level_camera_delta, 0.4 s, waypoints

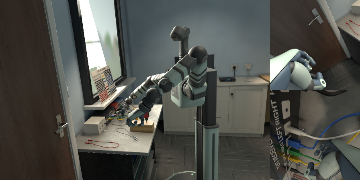R -230 686 1713, -71 3 -70, 14 98 -11, 12, tips 14 22 90, 14 57 91, 6 37 63, -8 33 56. L -33 433 925, 0 99 17, 100 0 -1, 13, tips 14 -21 91, 14 -58 92, 6 -37 62, -8 -34 56. Base. Camera 739, -2 25 97, 100 8 0

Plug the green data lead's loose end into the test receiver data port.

R506492500499500501501t500500500i500501500m500500499r499501500 L500500500500500500501t500501500i500500500m500501499r499500501 B500500500
